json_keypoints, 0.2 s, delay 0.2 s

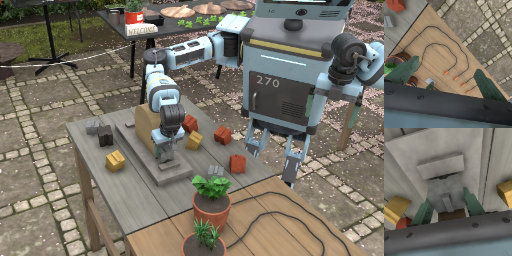R 484 -315 918, -17 -26 -95, 84 -55 0, 55. L 459 223 1219, 0 0 -100, 0 100 0, 110. Base. Camera 1465 262 1771, -76 -36 -55, -45 89 3
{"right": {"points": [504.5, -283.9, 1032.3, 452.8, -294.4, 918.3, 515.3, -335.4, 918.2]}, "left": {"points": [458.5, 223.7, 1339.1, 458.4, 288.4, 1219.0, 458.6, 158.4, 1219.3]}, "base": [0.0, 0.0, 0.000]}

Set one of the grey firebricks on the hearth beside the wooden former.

{"right": {"points": [502.7, -286.1, 1015.8, 455.5, -299.2, 901.5, 509.8, -334.8, 901.6]}, "left": {"points": [458.4, 223.9, 1339.0, 458.4, 288.6, 1218.9, 458.6, 158.6, 1219.1]}}
